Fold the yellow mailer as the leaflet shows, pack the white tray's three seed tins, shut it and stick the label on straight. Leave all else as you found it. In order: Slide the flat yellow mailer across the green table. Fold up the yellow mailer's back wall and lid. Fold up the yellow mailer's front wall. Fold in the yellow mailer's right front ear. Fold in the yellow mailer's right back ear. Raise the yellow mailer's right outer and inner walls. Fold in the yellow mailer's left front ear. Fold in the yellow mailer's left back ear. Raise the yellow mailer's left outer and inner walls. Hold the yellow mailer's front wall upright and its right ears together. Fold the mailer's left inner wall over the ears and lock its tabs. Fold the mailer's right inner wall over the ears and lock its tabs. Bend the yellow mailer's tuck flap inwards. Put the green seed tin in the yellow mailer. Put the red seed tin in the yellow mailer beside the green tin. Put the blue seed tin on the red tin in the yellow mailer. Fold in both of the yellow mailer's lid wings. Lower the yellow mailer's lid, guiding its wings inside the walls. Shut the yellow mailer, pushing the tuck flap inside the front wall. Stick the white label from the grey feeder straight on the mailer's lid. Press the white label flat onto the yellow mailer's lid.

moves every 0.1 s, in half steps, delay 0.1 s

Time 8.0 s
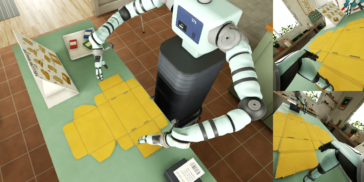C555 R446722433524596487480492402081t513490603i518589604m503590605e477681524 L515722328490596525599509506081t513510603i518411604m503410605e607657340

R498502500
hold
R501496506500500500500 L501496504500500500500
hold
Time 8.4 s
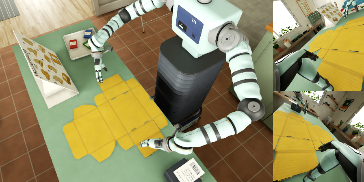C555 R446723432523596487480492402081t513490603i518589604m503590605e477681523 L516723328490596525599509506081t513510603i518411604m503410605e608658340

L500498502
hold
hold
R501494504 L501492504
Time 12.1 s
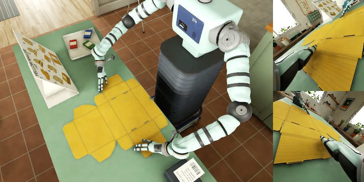C555 R447742433523596485480490403026t546587563i522620581m504630584e483689519 L516743329489596525599510506026t546413563i522380581m504368582e603671345

Rm499499501 Lm499504505
R504500501 L501498504m499505506
R513496499m498499501 L503494513m498505507
R520494501m498498501 L507492524
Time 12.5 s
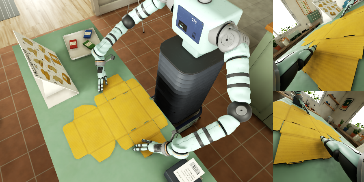C555 R447742433523596485480490403026t546587563i522620581m503631584e483690520 L516742330489596525599510506026t546413563i523379581m503369582e604671344

R524494512m500498501 L511492531501504496500m500504505
R523494526m500498501 L514494534500508498500m501505506
R520494536m501498500 L515494541500510498500m501505505
R519496542m501499499 L516494543500512498500
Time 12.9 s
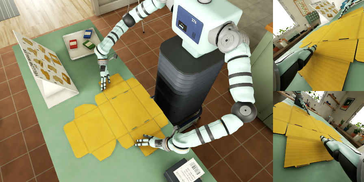C555 R452741438523596486480491402025t546587563i522620581m503630585e484690527 L519741337490596526600510502025t546413563i522379581m502371585e608668343

R517496547m501500498 L516496543500514498500
R516496551m501498499 L516498543500514498500m502503503
R517496549m500498502 L518498543500514498500m502503503
R515498547m500500501 L517498541500514498500
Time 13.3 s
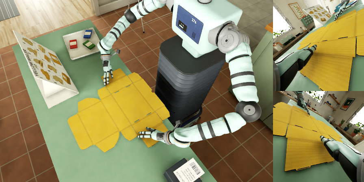C555 R455741448523596486480491402024t546587563i522620581m504628584e487689537 L522741345493596526599509492024t546413563i522379581m503372586e611667343

R514498545m500500502 L515498539500512498500
R513498542 L514498536500512498500m502502503
R511498538 L513498532500512498500
R512498536m500501500 L511498529500510498500
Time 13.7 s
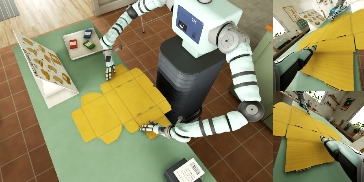C555 R458741457523596486480491402025t546587563i522620581m503629585e490688546 L525741353495596526598509484025t546413563i522379581m503372587e613667343

R511498538 L511498531500510498500m502502502
R512498536m501500501 L511498531500510498500
R512498536 L511498531500510500500
R509498531m501498502e516500520 L510498527500510500500
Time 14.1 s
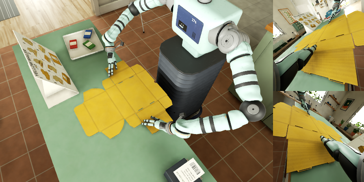C555 R460741465523596486480491402026t546587563i522620581m503630584e493686553 L527741359497596527597509477024t546413563i522379581m504372587e614666343

R505498515m501498503 Lm501501501
R503500505
hold
hold
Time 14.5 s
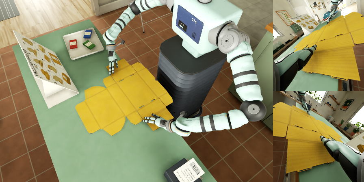C555 R461741467523596486480491402025t546587563i522620581m504630585e494687554 L528741361498596527596509475024t546413563i522379581m504372587e614666343

R494470501m500497503 L499470494
R487440503 L498442489m501500500
R491430504m500500499 L498430489m499499499e503450486
R495434503 L501434494
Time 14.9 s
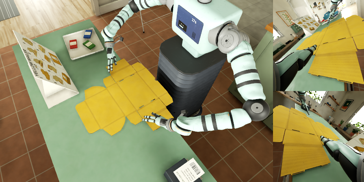C555 R459731467523596487480491402024t546587563i522620581m504627587e491681556 L527731359498596527596509475024t546413563i522379581m505372587e615659341

R500458502 L502458499m499499499
hold
R500496500 L500496500
hold
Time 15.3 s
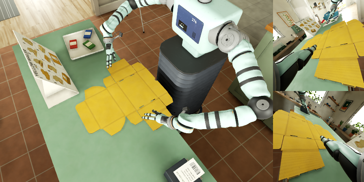C555 R459726468523596487480491402025t546587563i522620581m504629585e490678557 L527726359498596527596509475025t546413563i522379581m504371586e616656341

hold
hold
L504498501
hold
hold
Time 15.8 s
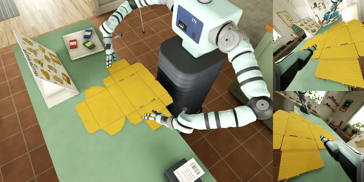C555 R458726467523596487480491402025t546587563i522620581m504629585e490678557 L528726359498596527596509475025t546413563i522379581m504371586e616656341

hold
R479504493497496505500 L492510541498498508500
R454510485493490513500 L483522580494496517500
R446512483492488515500 L479524596493496519500
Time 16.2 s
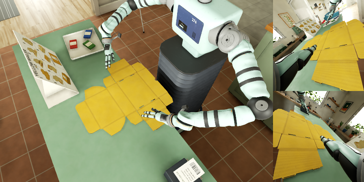C555 R453728466520597485485488402025t546587563i522620581m504629585e489681553 L525729367492597525596514476025t546413563i522379581m504371586e615658341

R446512483492490515500 L480522600495498519500e494560517
R449512482494490515500 L480522602497498522500e517610541
R451512482494488515500 L481524596494496523500
R451512482492488515500 L480524590492494523500
